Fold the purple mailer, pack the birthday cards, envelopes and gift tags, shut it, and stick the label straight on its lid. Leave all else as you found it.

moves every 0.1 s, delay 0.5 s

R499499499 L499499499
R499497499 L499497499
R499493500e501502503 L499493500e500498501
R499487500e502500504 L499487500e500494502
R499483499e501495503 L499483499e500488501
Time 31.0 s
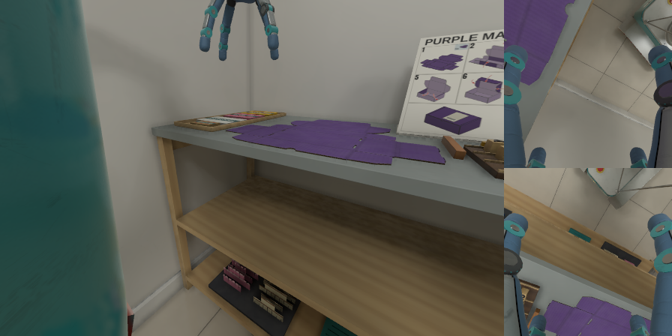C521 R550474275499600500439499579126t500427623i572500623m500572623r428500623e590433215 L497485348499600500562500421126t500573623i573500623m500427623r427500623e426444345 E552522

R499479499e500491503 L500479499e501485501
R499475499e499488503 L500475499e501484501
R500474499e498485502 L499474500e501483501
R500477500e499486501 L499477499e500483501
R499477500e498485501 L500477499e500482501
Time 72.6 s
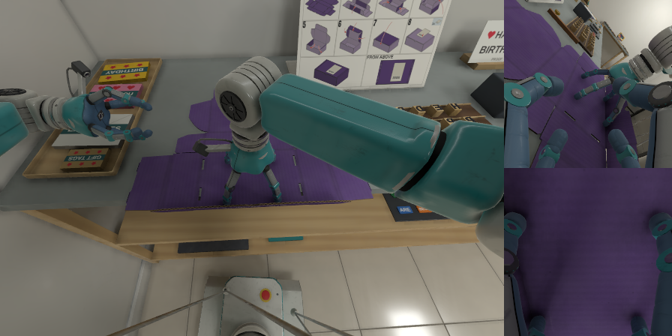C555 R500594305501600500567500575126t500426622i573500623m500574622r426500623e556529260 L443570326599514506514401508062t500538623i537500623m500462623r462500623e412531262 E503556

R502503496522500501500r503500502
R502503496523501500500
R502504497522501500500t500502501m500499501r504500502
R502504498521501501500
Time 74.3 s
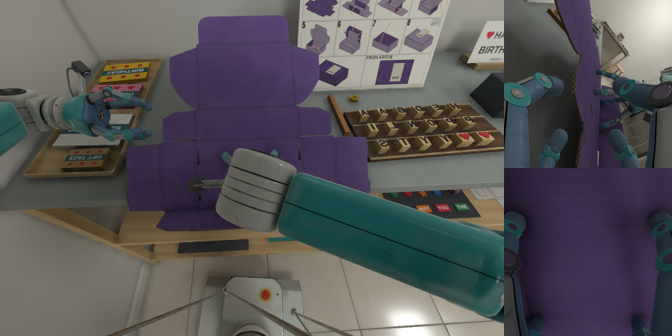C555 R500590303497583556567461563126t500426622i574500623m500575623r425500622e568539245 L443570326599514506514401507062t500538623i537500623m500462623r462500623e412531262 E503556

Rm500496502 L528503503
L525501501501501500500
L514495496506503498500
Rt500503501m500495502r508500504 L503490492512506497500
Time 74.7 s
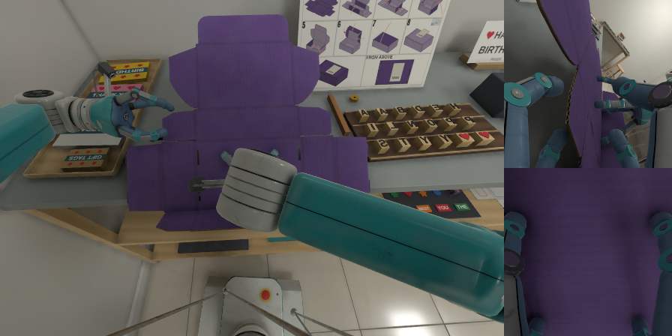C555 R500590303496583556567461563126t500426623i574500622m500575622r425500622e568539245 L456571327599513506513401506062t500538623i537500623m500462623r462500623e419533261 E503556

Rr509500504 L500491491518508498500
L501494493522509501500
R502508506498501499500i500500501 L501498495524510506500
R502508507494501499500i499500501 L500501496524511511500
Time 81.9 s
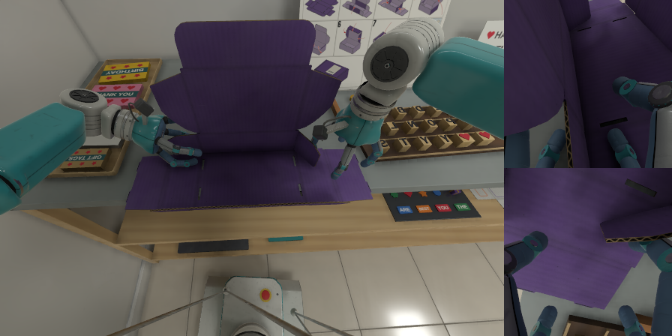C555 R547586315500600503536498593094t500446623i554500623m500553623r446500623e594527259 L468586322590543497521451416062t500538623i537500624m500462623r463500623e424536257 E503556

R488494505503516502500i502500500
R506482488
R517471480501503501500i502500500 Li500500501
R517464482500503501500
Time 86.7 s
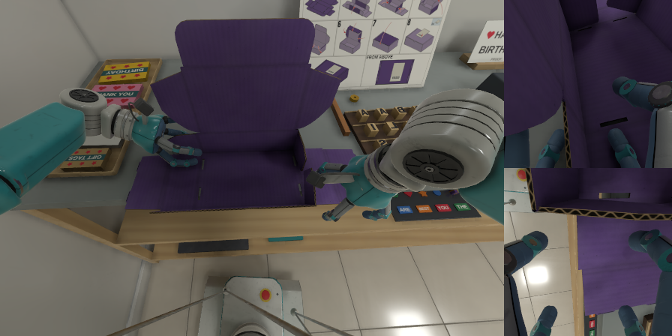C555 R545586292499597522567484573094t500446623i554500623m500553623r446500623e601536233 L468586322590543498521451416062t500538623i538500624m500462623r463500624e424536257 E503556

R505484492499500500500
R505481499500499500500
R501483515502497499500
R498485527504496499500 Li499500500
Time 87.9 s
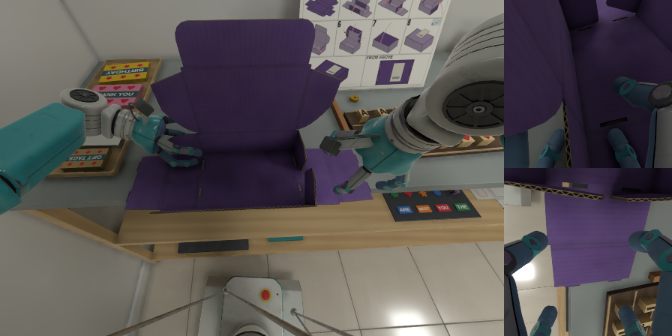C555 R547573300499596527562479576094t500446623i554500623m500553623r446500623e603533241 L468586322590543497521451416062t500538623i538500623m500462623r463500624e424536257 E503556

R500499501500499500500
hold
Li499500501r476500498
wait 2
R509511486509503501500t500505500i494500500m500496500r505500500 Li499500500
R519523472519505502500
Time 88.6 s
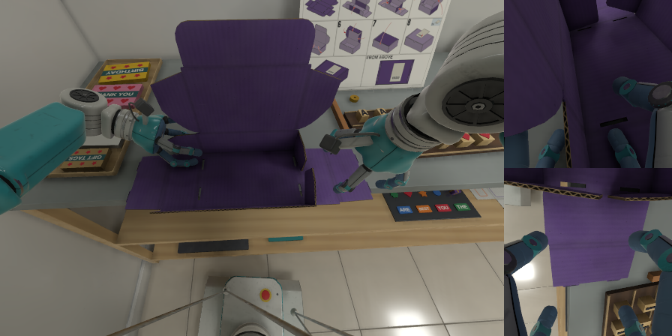C555 R547573300499596527562479576094t500446623i554500623m500553623r446500623e603533241 L468586322590543497521451416062t500538623i538500623m500462623r463500624e424536257 E503556

R523527465523505503500i494500500m500495500r505500500e528497428
R520526468522504503500t500502500i495500500m500495500r505500500
R510527475521502502500m500495500 Li499500499
R501528481521501501500t500502500m500497500
R496527485521500501500t500502500
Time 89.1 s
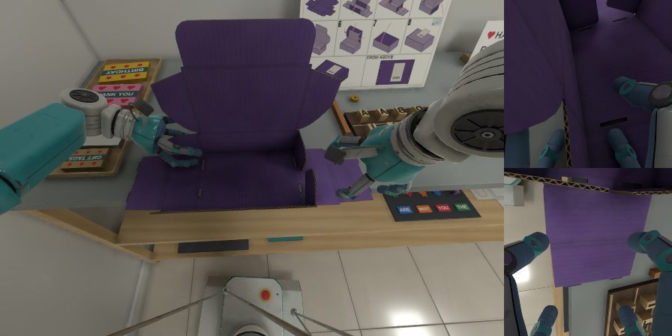C555 R550577297499593536564473572090t500449623i551500623m500552623r448500623e605533236 L469586322590543497521450416062t500538623i538500624m500462623r463500623e424536257 E503556

R495527488520500501500t500502500i494500500m500495500r505500500e473506462
R496530495519500500500t500510499i484500498m500484498r516500498e471508476
R497532502517500500500t500503500i496500500m500495500r505500500e471511493
R497531509515500501500t500499500i506500501m500505500r495500500e475512508
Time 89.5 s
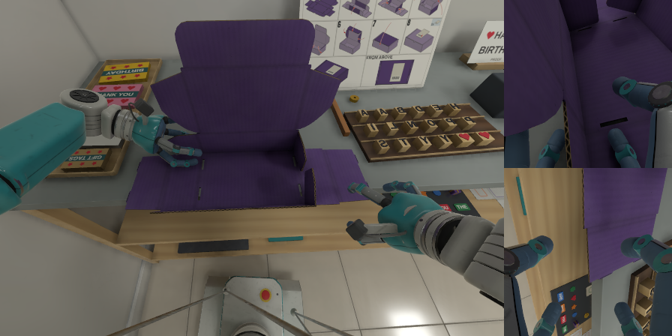C555 R556588285498577564568454557081t500452623i546500623m500546623r454500623e612532208 L468586322590543498521451416062t500538623i538500623m500462623r463500623e424536257 E503556

R497519524509499501500e482512520
R498504534e490509524
R500488525e500503511
R501478509
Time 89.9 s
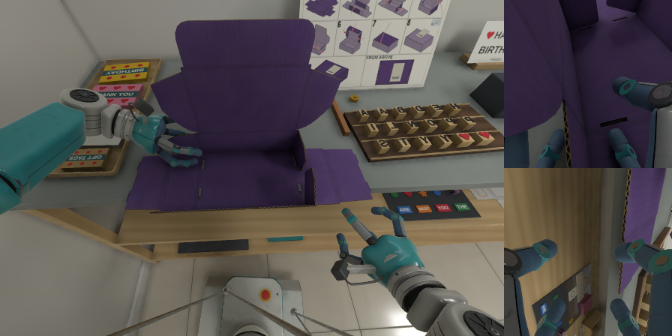C555 R555601281497556583568441543066t500458623i537500622m500537623r463500622e602535193 L468586322590543498521451415062t500538623i538500623m500462623r463500623e424536257 E503556

R500475501 Li500500501
R498476501499500500500
R495477501496499503500i502500499
R493477501492497507500t500498500i505500499m500502500r498500500e524492508
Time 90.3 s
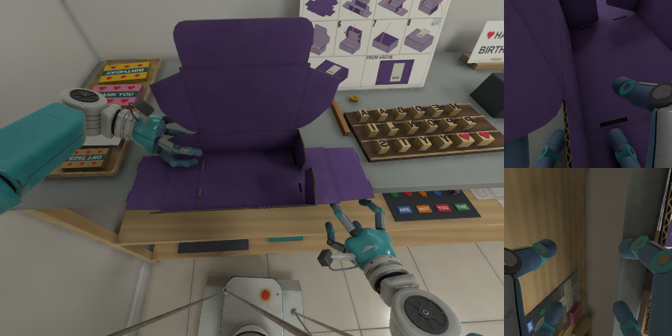C555 R554607291496547588569437537076t500455623i544500624m500544623r455500623e594539199 L468586322590543497521451416062t500538623i537500623m500462623r463500623e424536257 E503556

R494477501486494509500i506500499e540487525
R496478502481493510500i507500499e546482537
R496478502479492511500t500497500i508500499m500503500r497500500e544478543
R492476500479492511500i508500500e539476546
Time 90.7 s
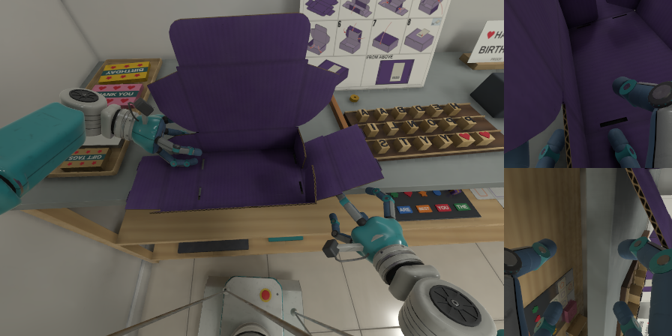C555 R553598291495548588569438538077t500455623i543500624m500545623r455500623e596538197 L468586322590543498521451416062t500538623i538500623m500462623r463500623e424536257 E503556

R489476499479493510500t500497500i508500500m500504500r496500500
R486479498482494508500t500498500i506500500
R484483497485495506500t500497500i506500500m500503500r497500500 Li500500499
R483488497489497504500t500498500
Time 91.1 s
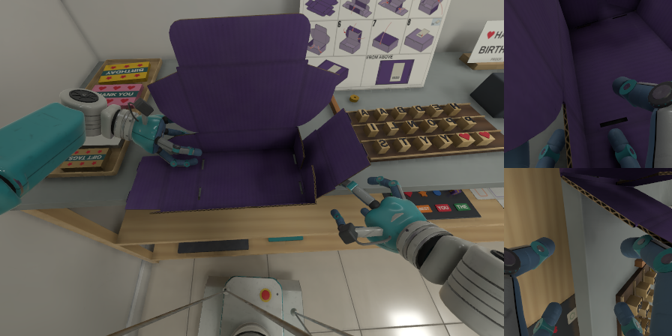C555 R551589291481564575572457555080t500453623i547500623m500547623r453500623e610533205 L468586322590543498521451416062t500538623i538500623m500462623r463500623e424536257 E503556

R485493498493498502500i503500500
R491496499i501500500 Li499500500
hold
Ri500500499
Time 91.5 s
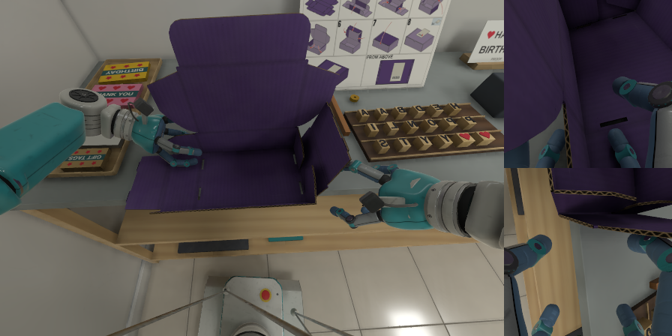C555 R546579290466578553570484570087t500450623i553500623m500550623r450500623e623524223 L468586322590543498521451416062t500538623i538500623m500462623r463500623e424536257 E503556

Ri499500500
R497499501i499500500
R492499500i499500500 Li499500501
R487500502501500500500
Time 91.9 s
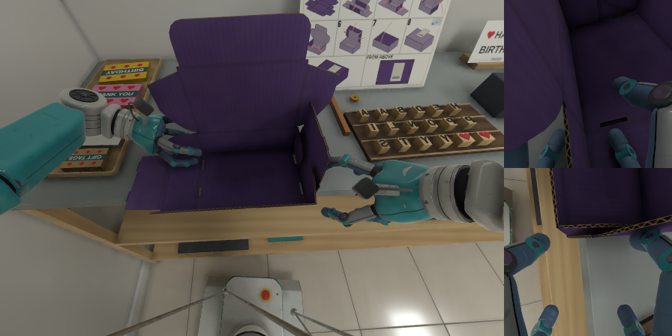C555 R541577289462581545569492572090t500448623i555500623m500551623r448500623e623523230 L468586322590543498521451416062t500538623i538500623m500462623r463500623e424536257 E503556

R487502506504500501500i499500500
R490502510507501501500
R492501513507501500500e491507501
R492500515505501500500i505500501
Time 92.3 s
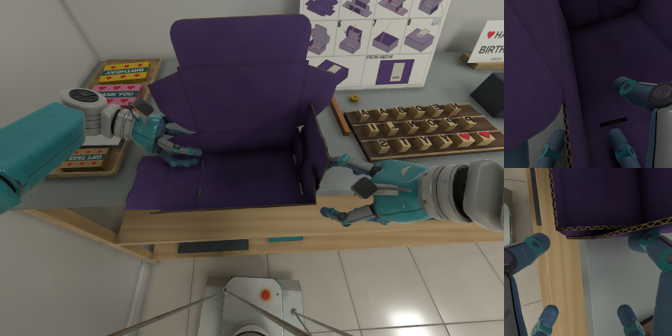C555 R540577289462581545569492572090t500448623i553500623m500552623r448500623e622523230 L468586322590543498521451416062t500538623i538500623m500462623r463500623e424536257 E503556

R492500515503501500500i507500501 Li498500499
R490501512i508500501
R486501508496499498500i508500500
R484502505491498497500i508500500 Lr476500498
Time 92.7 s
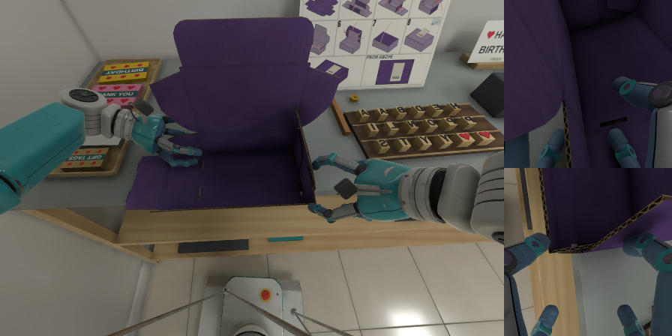C555 R536578292462577551570488571090t500448623i547500623m500552623r448500623e618527229 L468586322590543498521451415062t500538623i538500624m500462623r463500623e423536257 E503556

R484504504487498495500t500501500
R485506504484498494500
R489506504481498494500
R493506504479498495500i499500500e485491536
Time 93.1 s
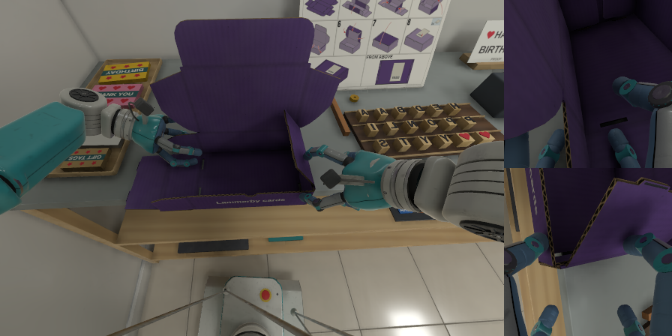C555 R533578297462576553570486570090t500448623i549500624m500552623r448500623e615529231 L468586322590543498521451415062t500538623i538500623m500462623r463500623e423536257 E503556

R497505504477497493500i498500500
R499505504478497491500i497500500
R501507504482498490500i497500500
R504509502488499490500i497500500
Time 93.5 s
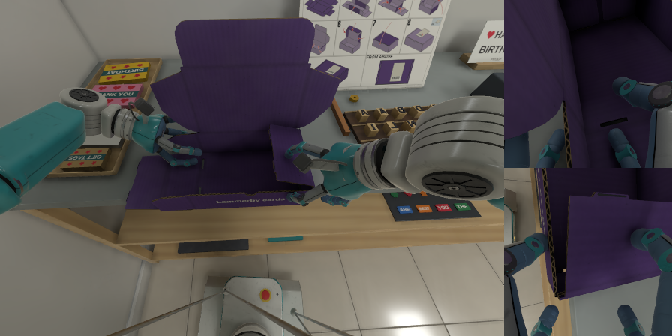C555 R527580298466587536567495574090t500448623i557500623m500552623r448500623e609529242 L468586322590543497521451416062t500538623i538500623m500462623r463500623e424536257 E503556

R505509501494500491500t500502500i497500500 Li498500499
R506509501498501493500i496500500
R504505501500501496500i495500500
Ri495500501
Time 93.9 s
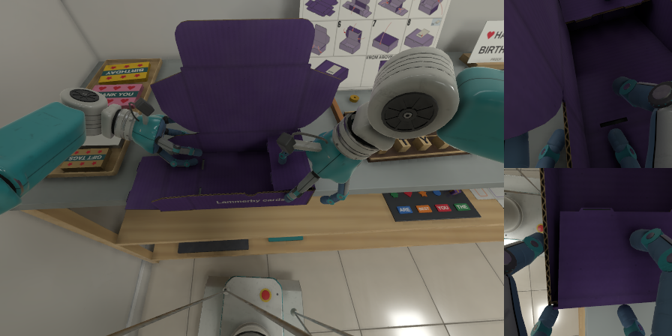C555 R526583298475596507565512575090t500448623i555500623m500552623r448500623e602525257 L468586322590543497521451416062t500538623i538500623m500462623r463500623e424536257 E503556

Rt500502501i494500501
hold
Rt500501500i496500501m500497500r503500500
R501504501500500493500i498500501m500495500r506500500
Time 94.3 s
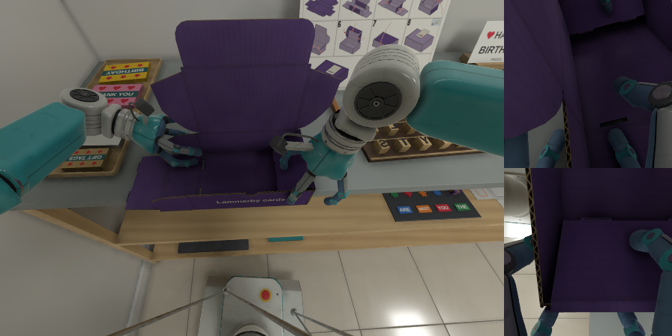C555 R528586299485599500566510575090t500448623i555500622m500552623r448500623e597524262 L468586322590543497521451416062t500538623i538500623m500462623r463500623e424536257 E503556

R500506502500500486500t500500499m500495500 Li497500500
R499506502500500487500i499500500m500495500r505500500
R501506500m500495500r505500500
R502506499500501498500m500495500r505500500
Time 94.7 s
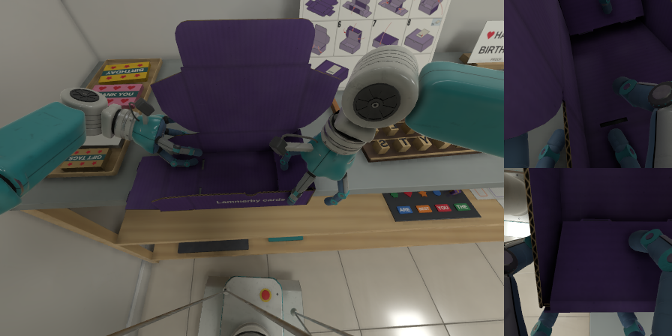C555 R528586299485599500566510575091t500448624i554500623m500552623r448500623e597524262 L468586322590543497521451416062t500538623i538500623m500462623r463500623e424536257 E503556

R502506498m500495500r505500500
R501504498t500500501m500495500r505500500
R501501498i498500501m500495500r505500500 Lr477500499
R501500498m500495500r505500500
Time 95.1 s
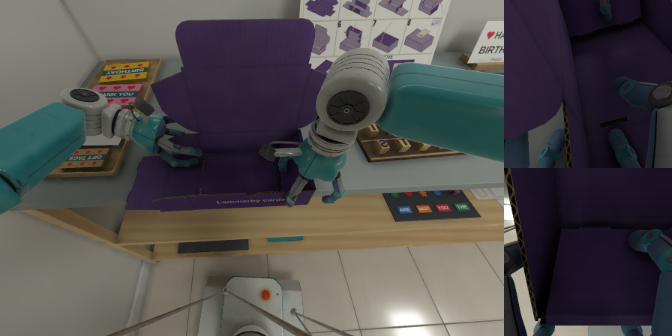C555 R528588299499600500566500575086t500447623i555500623m500546623r454500623e592524265 L469586322590543497521451416062t500538623i538500623m500462623r463500623e424536257 E503556

R501500498i498500501m500495500r505500500
R501500498i498500501m500495500r505500500
R501499497i499500500m500495500r505500500
R501499497m500495500r505500500
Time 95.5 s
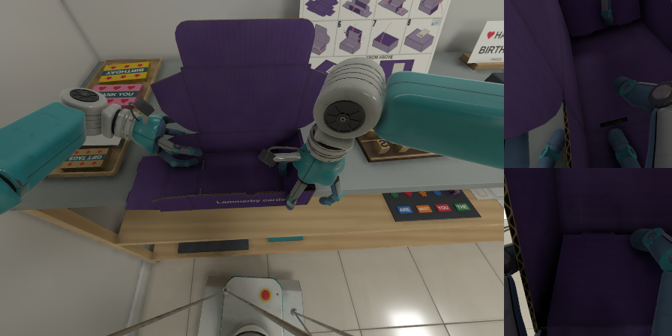C555 R528590298499600501567500575080t500447623i556500622m500540623r460500623e591525264 L469586322590543497521451416062t500538623i538500623m500462623r462500623e424536257 E503556

R500499498i499500500m500495500r505500500
R500499498m500495500r505500500 Lr478500498
R500499498i497500501m500495500r505500500
R500499498i497500501m500495500r505500500
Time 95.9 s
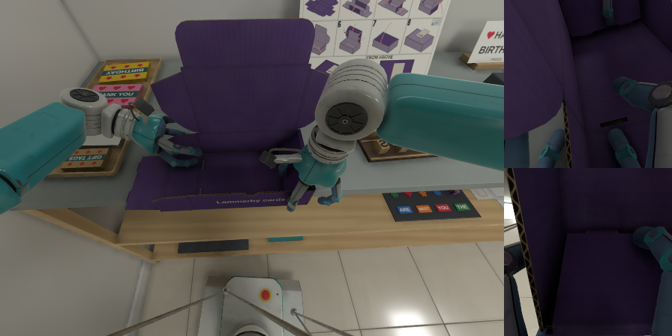C555 R529590297499600501567500575074t500447623i559500623m500535623r466500623e592525264 L468586322590543497521451416062t500538623i538500623m500462623r462500624e424536257 E503556

R500499498m500495500r505500500
R500499497i497500501m500495500r505500500
Rm500495500r505500500
R500499498i497500501m500495500r505500500
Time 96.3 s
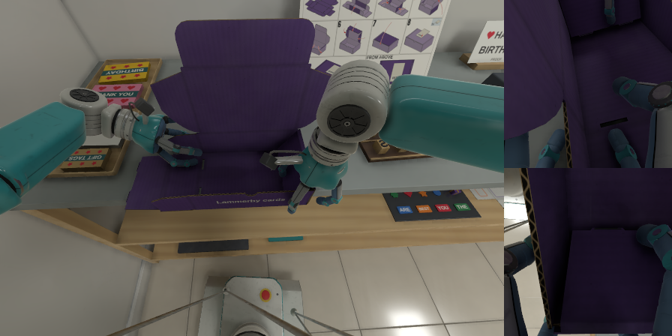C555 R529590296500600501567500574068t500447623i562500622m500529623r471500623e592525263 L468586322590543497521451416062t500538623i538500623m500462623r462500624e424536257 E503556

R500499498i497500501m500495500r505500500
Ri497500501m500495500r505500500
R500498500i497500501m500495500r505500500
Ri497500501m500495500r505500500
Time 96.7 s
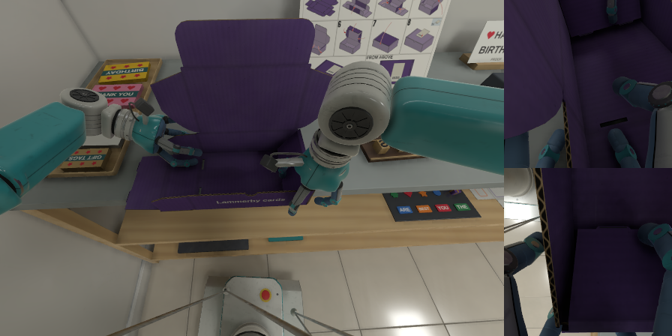C555 R529590295500600501567500575063t500447623i563500622m500523623r477500623e593525263 L468586322590543497521451416062t500538623i538500623m500462623r463500623e424536257 E503556

R500498500i497500501m500494500r505500500
R500497500i497500501m500494500r505500500
Ri497500501m500494500r505500500
Ri497500501m500494500r506500500 Li498500499r477500499
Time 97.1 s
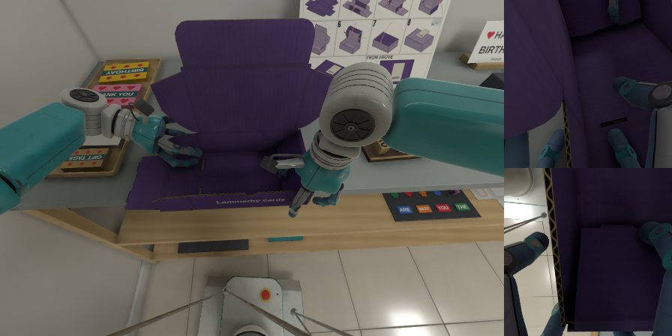C555 R529589294500600501567500575057t500447623i564500622m500518623r483500623e593526262 L468586322590543497521451416062t500538623i538500623m500462623r463500623e424536257 E503556

Rm500497500r506500500
Rt500506500i491500502m500493496r506500497
Rt500520498i470500502m500477484r521500485
Rt500532493i451500495m500466469r533500469
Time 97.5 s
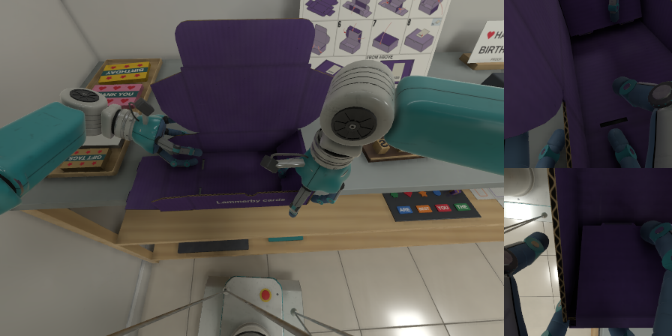C555 R529589294500600500567500575051t500447623i565500622m500512624r488500623e593525262 L468586322590543497521451416062t500538623i538500623m500462623r463500623e424536257 E503556

Rt500531490i448500489m500465464r534500464 Lr478500499
R498499500t500518493i462500489m500467466r533500466
Rt500519492i458500481m500455465r545500465
Rm500453464r548500464 Li498500500
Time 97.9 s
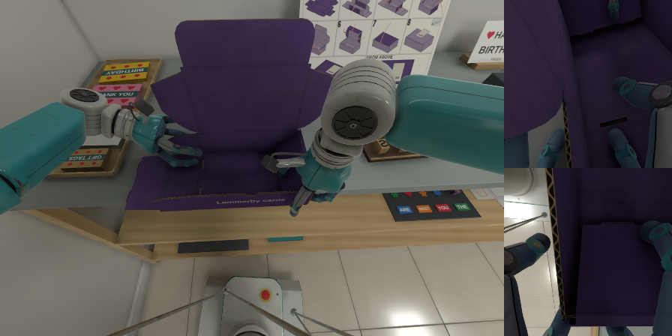C555 R529589294500600500567500575044t500451623i563500623m500508623r492500624e593525262 L468586322590543497521451416062t500538623i538500623m500462623r463500623e424536257 E503556

Rm500452461r548500460
Ri466501484m500450453r549500453
Rt500517491i471500487m500450450r549500451
Ri473500488
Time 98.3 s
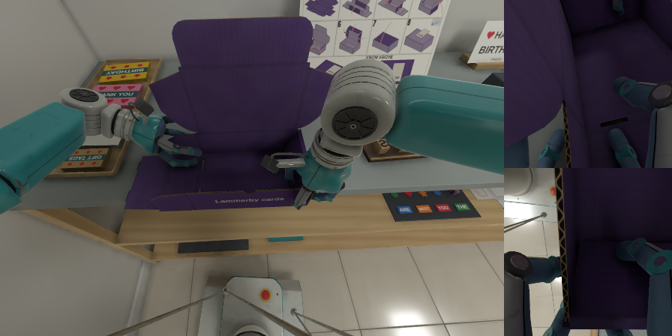C555 R529589294500600501566500575017t500474619i541500624m500505621r495500621e593525262 L468586322590543497521451415062t500538623i538500623m500462623r462500624e424536257 E503556

hold
Rt500510495i483500494m500465475r535500475
Rt500502499i497500499m500493497r507500497
Rt500499500i501500500m500502499r498500499
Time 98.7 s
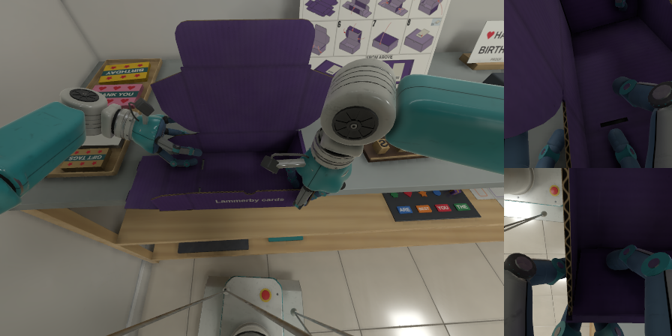C555 R529588294500600501566499575015t500476620i531500621m500504627r496500627e593525263 L468586322590543497521451415062t500538623i538500623m500462623r462500624e423536257 E503556

Rt500498500i503500500m500505499r497500497
Rt500497500i504500500m500504497r497500497
Rt500493501i507500501m500507497r493500497
Rt500489502i508500501m500513497r486500498 Li497500500
Rt500489502i507500501m500520498r477500497 Lr479500499
Rt500492502i505500501m500517499r482500499
Rt500499501i504500501r489500500
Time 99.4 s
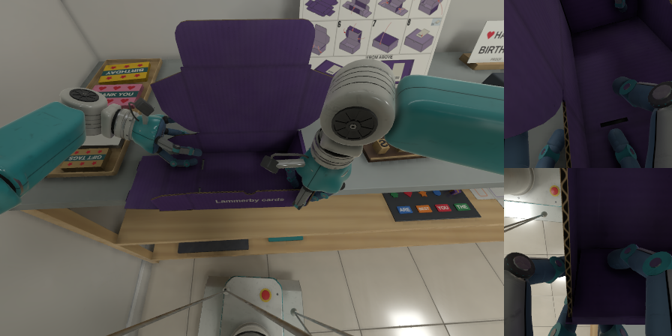C555 R529589294500600501566500575020t500474620i532500622m500508627r493500627e593525263 L468586322590543497521451415062t500538623i538500623m500462623r462500624e424536257 E503556

Rt500503501m500505500
Rt500506500r499500500
Rt500506500
Rt500506500i499500500
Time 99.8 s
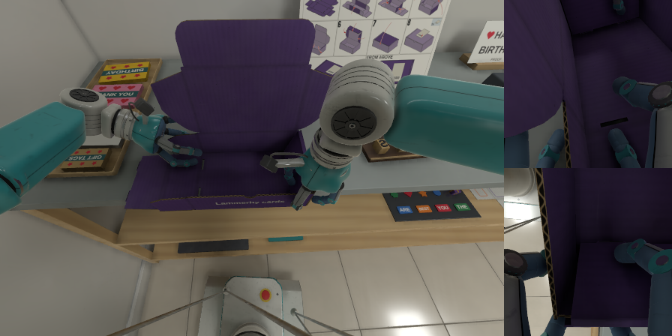C555 R529589294500600500567500575042t500464622i540500622m500519623r481500623e593525263 L468586322590543497521451415062t500538623i538500623m500462623r463500624e424536257 E503556

Rt500501500m500498500r502500500
Rt500512496i479500496m500480493r519500493
Rt500523490i462500487m500466482r534500482
Rt500528486i457500481m500464476r536500477
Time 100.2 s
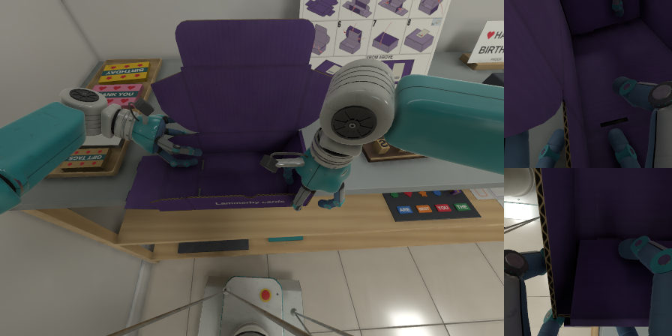C555 R529589294500600500567500575052t500464623i544500623m500530623r470500623e593525263 L468586322590543497521451415062t500538623i538500623m500462623r463500624e424536257 E503556

Rt500515493i477500491m500484490r516500491
Rt500502500i486500496m500493497r506500497
Rt500494503i498500500m500502502r498500502
R497500502t500491503i504500501m500507503r493500503
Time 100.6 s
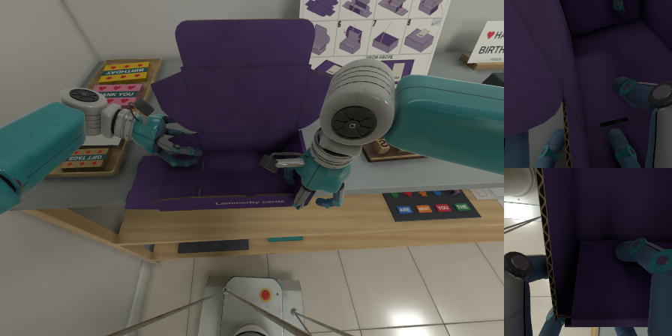C555 R529589294500600500567500575034t500472622i536500622m500519620r480500620e593525263 L468586322590543497521451415062t500538623i538500623m500462623r463500624e424536257 E503556

R497501502t500491503i508500502m500510504r490500504 Li498500499
R497502501500501500500t500500502i502500501m500503503r498500503
R497503500t500494503i501500502m500512505r488500505
R497503500t500494502m500513503r487500503 Li498500500
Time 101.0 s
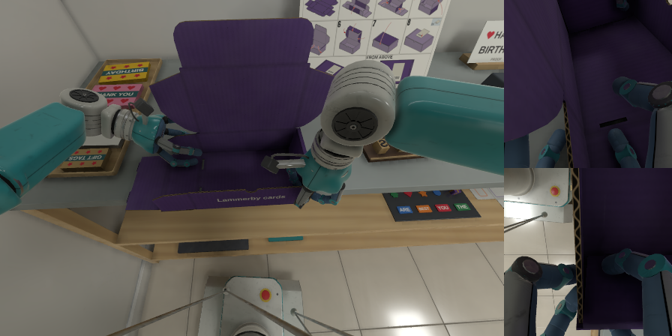C555 R529589294500600500566500575013t500483618i526500620m500510616r490500616e593525262 L468586322590543498521451415062t500538623i537500623m500462623r463500624e424536257 E503556

R497503501t500493502r489500502
R498502501t500498501
R498502501500501500500
R498502501t500501499
